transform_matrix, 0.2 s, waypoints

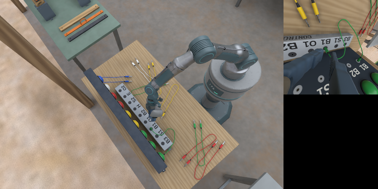R 686 -91 142, 38 47 -80, 12 83 55, 23. Base. Camera 836 157 1382, -15 -33 -93, -78 61 -9
matrix: -0.916 0.121 0.382 0.686 0.306 0.828 0.470 -0.091 -0.259 0.548 -0.796 0.142; gripper: 0.023
base: 0.000 0.000 0.000

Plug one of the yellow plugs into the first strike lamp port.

matrix: -0.878 0.248 0.409 0.679 0.444 0.741 0.504 -0.096 -0.178 0.624 -0.761 0.145
